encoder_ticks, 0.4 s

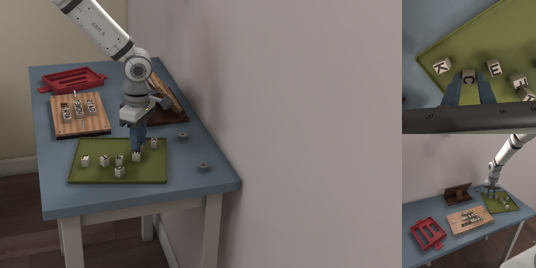R joints 6 36 103 0 41 33, 594 -59 888, 0 1 -100, -64 -77 0, 26. Torso joints 496. Base. Camera 368 -1226 1596, 28 82 -49, 95 -30 5
2121,2459,3221,2053,2511,2424,26,496,0,0,2048

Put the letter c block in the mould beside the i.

2118,2460,3220,2044,2511,2434,12,496,0,0,2048
